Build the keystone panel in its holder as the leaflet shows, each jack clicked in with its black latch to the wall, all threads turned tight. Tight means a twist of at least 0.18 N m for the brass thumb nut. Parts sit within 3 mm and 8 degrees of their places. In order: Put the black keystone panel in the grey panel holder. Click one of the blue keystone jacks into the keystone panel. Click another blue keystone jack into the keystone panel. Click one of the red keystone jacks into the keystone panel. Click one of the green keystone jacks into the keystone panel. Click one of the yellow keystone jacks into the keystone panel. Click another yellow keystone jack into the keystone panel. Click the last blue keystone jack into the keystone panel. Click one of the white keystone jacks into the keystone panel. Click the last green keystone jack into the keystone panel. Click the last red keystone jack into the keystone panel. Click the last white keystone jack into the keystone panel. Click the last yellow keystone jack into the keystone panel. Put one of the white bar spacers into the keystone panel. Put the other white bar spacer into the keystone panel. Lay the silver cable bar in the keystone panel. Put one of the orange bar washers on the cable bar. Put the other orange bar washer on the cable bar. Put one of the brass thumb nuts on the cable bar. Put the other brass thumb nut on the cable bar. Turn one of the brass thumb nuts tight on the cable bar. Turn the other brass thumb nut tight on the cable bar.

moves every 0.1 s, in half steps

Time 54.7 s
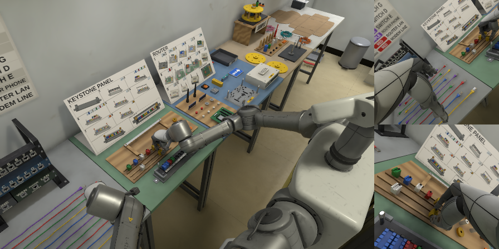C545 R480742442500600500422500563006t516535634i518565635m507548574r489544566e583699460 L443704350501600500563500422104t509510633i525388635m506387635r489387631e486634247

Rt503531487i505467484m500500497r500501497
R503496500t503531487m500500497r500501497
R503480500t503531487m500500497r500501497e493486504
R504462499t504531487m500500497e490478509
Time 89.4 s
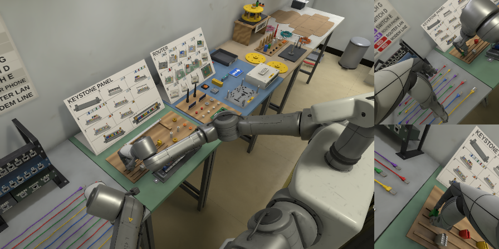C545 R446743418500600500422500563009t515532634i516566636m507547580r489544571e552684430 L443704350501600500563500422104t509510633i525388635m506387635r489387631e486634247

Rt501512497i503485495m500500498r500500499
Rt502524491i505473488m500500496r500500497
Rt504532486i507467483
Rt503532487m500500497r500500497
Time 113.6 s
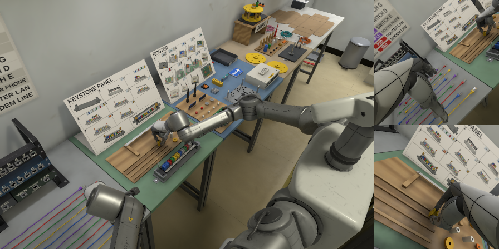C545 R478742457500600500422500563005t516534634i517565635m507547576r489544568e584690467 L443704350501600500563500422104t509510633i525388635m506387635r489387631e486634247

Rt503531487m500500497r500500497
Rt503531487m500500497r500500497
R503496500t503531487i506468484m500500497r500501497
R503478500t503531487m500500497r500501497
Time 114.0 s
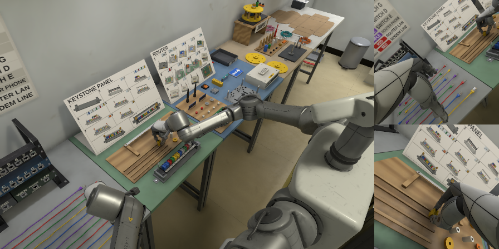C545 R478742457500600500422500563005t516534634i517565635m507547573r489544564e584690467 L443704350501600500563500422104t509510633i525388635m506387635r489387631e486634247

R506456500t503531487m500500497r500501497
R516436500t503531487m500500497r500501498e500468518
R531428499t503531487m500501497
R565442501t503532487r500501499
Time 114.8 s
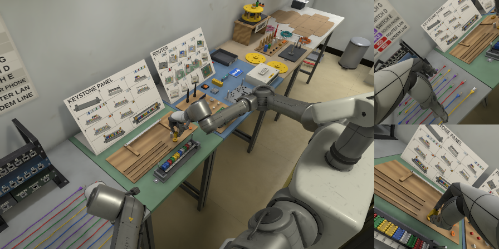C545 R502725456499600501422499563006t516534634i517565635m507548568r489546560e602685480 L443703350501600500563500422104t509510633i525388635m506387635r489387631e486634247

R589496488t503532487e561500521
R569504487t503532487
R553510491t503532487
R531514496t503532487
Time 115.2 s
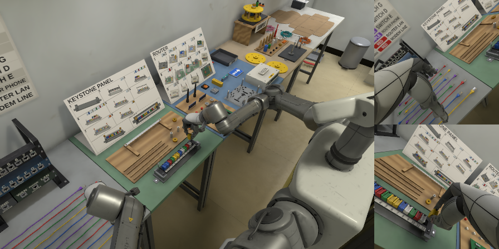C545 R516726454499600501422499563006t516534634i517565635m507548568r489546560e614686483 L443704350501600500563500422104t509510633i525388635m506387635r489387631e486634247

R514516498t503532486
Rt503532486
Rt503532487
Rt503531487
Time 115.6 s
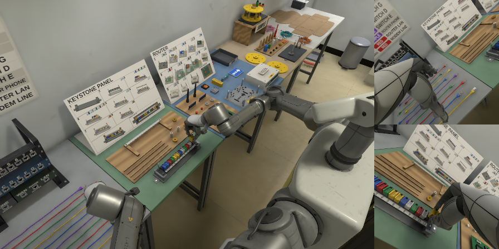C545 R518728454500600500422500563006t516534634i517565635m507548568r489546560e615687483 L443704350501600500563500422104t509510633i525388635m506387635r489387631e486634247

Rt503531487
R503500500t502532487
R504506502500502500500t502532487
R504514502501504501500t502532486
R503522500t502532486
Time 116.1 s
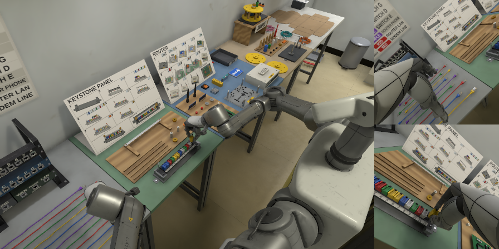C545 R518730454500600501423499564006t516534634i517565635m507548568r489546560e615688482 L443704350501600500563500422104t509510633i525388635m506387635r489387631e486634247

R503526500t502531487
R503522500t502531487
R503516500t502531487
R503514500t502531487
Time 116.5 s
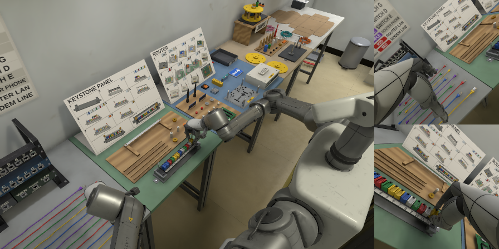C545 R518735454500600501423499564006t516534634i517565635m507548568r489546560e616691481 L443704350501600500563500422104t509510633i525388635m506387635r489387631e486634247

R503514500t502531487
R503514500t502531487
R504518502t502532487
R503522503t502532487
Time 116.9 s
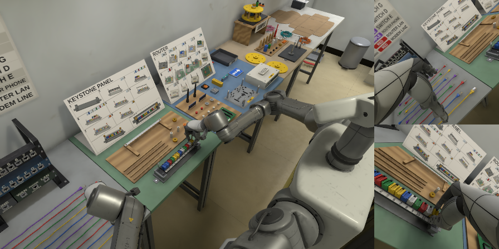C545 R518736454499600501423499564006t516534634i517564635m507548568r489546560e616692480 L444703350500600500563500422104t509510633i525388635m506387635r489387631e486634247

R503526503t502532487e500506497
R501522501t502532487i506469485
Rt503532487
Rt503532487
Rt503532487
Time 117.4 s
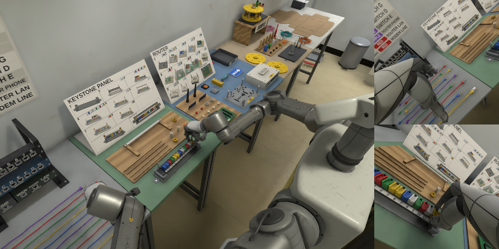C545 R518737454499600501423498564006t516534634i517564635m507549567r489546560e616692480 L444703350500600500563500422104t509510633i525388635m506387635r489387631e486634247

Rt502525491i504476490
R504510502t500509498i501491498
R504500502t500499500i499500500
R503498503i496502500
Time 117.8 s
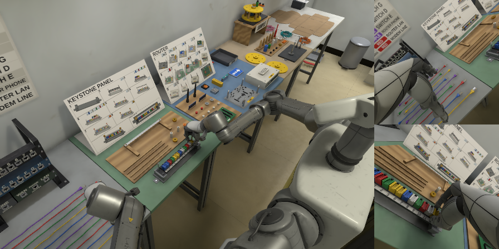C545 R518737454500600501423499564007t516533634i519563635m507548568r489546560e616692480 L443704350501600500563500422104t509510633i525388635m506387635r489387631e486634247

R505494503t500499500
R506484500i499502500
R504470499t500498500i499503500
R503454500t499494499i499508499m500500502r500499503
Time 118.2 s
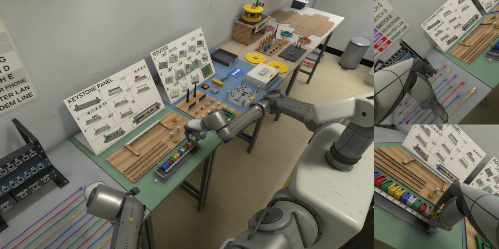C545 R518734454500600501423499564011t515531634i517567636m507548568r489546560e616691481 L443703350500600500563500422104t509510633i525388635m506387635r489387631e486634247

R503444500t499494500i499510499m500497505r500498506
R501452499t499497500i499507500m500499507r500497507
R501470499i500502501m500500507r500498507e491480508
R503486500m500501507
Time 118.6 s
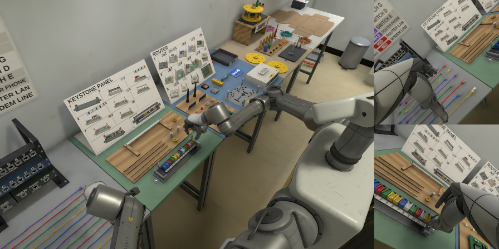C545 R518726454499600501423499564020t514526634i516576635m507547575r489543568e614686483 L443704350501600500563500422104t509510633i525388635m506387635r489387631e486634247

Ri500499500m500500502r500500503
Rm500500502
Rm500500502
Rr500500501
Rt499496501i500505501m499500506
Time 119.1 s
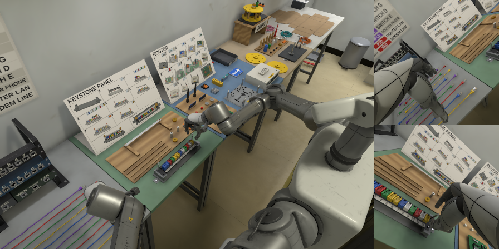C545 R518725454500600501423499564019t515526634i516576636m507547580r489543571e614686483 L443703350501600500563500422104t509510633i525388635m506387635r489387631e486634247

Rt497486502i500517502m499503521
Rt496474501i503527501m498524544
R503498500t495470498i507528498m500558548
Rt497478497i507519497m501559531
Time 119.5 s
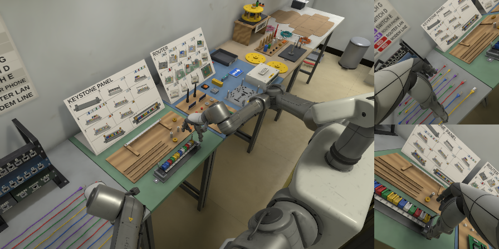C545 R518725454500600501423499564083t510497635i521606636m505585633r489543571e614686483 L443704350501600500563500422104t509510633i525388635m506387635r489387631e486634247

Ri506510498m502538508
Rm501516500
hold
hold
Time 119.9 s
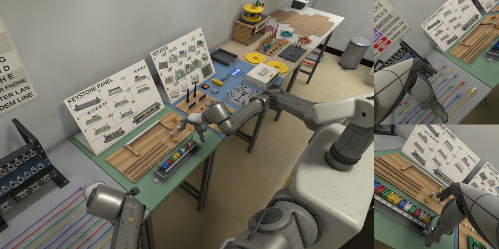C545 R518725454500600501423499564104t509490633i525613635m507612635r489543571e614686483 L443704350501600500563500422104t509510633i525388635m506387635r489387631e486634247

R496498504t501504501i500498501m500497500
R488498511t501507501i500494501m500493500
R475498520t502510501i500491501m500490500
R463500527t502510500i500491500m500490500
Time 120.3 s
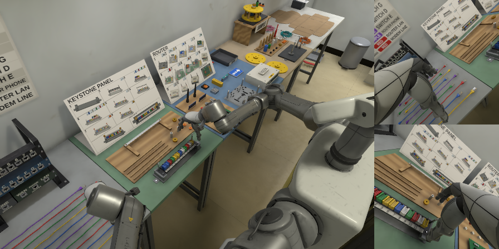C545 R514725457500600501423499564089t510499634i525605636m507604635r489543571e613685483 L443704350500600500563500422104t509510633i525388635m506387635r489387631e486634247

R454500530500496500500t502509500i500491500m500489500
R454500533501490501500t502509500i500490500m500489500
R463502527501486501500t502510500i501490500m500489500
R472504522500482503500t502510500i501490500m500489500
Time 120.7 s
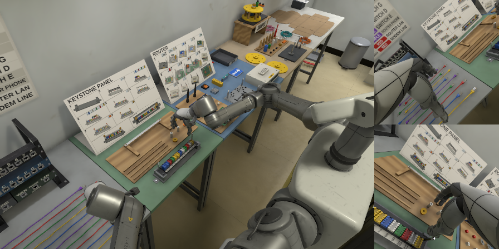C545 R504726463500600501419499558063t512511634i526592636m507590635r489543571e608683482 L443704350501600500563500422104t509510633i525388635m506387635r489387631e486634247

R479506516499480501500t502510500i500491500m500489500e498486504
R485506513500480500500t502510500i500490500m500489500
R487506512501478501500t501509500i500490500m500490500
R488506511500478503500t501509500i500489499m500490500
